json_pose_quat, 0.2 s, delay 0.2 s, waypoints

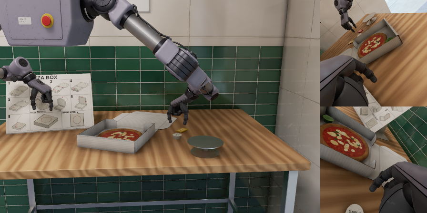R 323 -431 84, 0 0 -100, 36 93 0, 37, tips 15 11 124, 24 83 126, 5 43 74, -11 40 66, -27 37 59. L 225 211 132, 0 0 -100, -14 99 0, 49, tips 14 -3 124, 24 -90 126, 5 -43 74, -11 -40 66, -27 -38 59. Base. Camera -1065 -681 506, 94 23 -24, 24 -97 0
{"right": {"position": [0.323, -0.431, 0.084], "rotation": [0.000, 0.181, 0.983, 0.002], "gripper": 0.037, "thumb": [0.015, 0.011, 0.124], "index": [0.024, 0.083, 0.126], "middle": [0.005, 0.043, 0.074], "ring": [-0.011, 0.040, 0.066], "little": [-0.027, 0.037, 0.059]}, "left": {"position": [0.225, 0.211, 0.132], "rotation": [0.002, -0.070, 0.998, 0.000], "gripper": 0.049, "thumb": [0.014, -0.003, 0.124], "index": [0.024, -0.090, 0.126], "middle": [0.005, -0.043, 0.074], "ring": [-0.011, -0.040, 0.066], "little": [-0.027, -0.038, 0.059]}, "base": [0.000, 0.000, 0.000]}

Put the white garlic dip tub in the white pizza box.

{"right": {"position": [0.322, -0.430, 0.037], "rotation": [0.000, 0.181, 0.983, 0.001], "gripper": 0.038, "thumb": [0.015, 0.010, 0.124]}, "left": {"gripper": 0.047, "thumb": [0.015, -0.004, 0.124], "index": [0.024, -0.090, 0.125], "ring": [-0.011, -0.039, 0.066]}, "base": [0.000, -0.001, 0.000]}
